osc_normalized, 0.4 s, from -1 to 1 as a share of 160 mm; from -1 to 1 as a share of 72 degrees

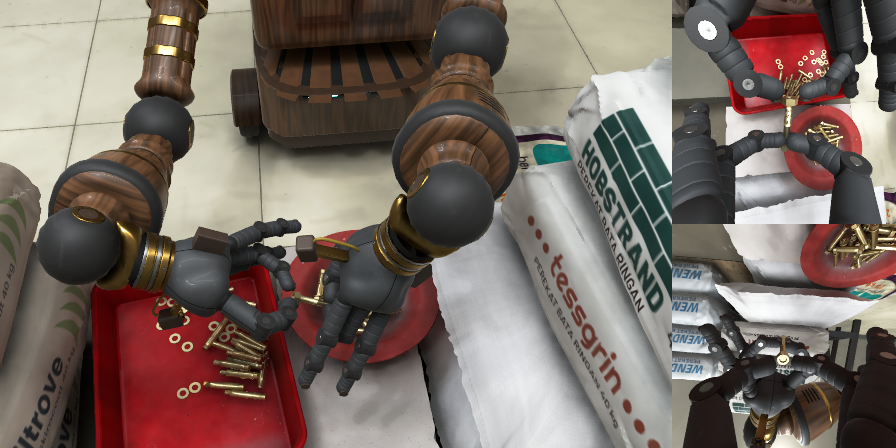R 688 -129 367, 4 88 -47, -99 -4 -16, 14, tips 0 -17 129, 23 93 137, 0 15 130, -23 92 137. L 693 -95 342, -14 -47 -87, -99 11 10, 0, tips 0 11 128, 23 -88 141, 0 -6 129, -23 -88 141. Camera 1101 -125 992, -63 6 -77, 11 99 -1

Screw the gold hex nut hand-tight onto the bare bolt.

[0.005, -0.005, -0.009, -0.027, -0.533, 0.282, 0.75, 0.000, 0.000, 0.000, 0.000, 0.031, -0.027, 0.000, 0.007, 0.000, 0.000, 0.025, -0.019, 0.000, 0.000, 0.000, 0.000, 0.000, 0.000, 1.00, 0.000, 0.000, 0.000, 0.000, 0.000, 0.000, 0.000, 0.000, 0.000, 0.000, 0.000, 0.000]
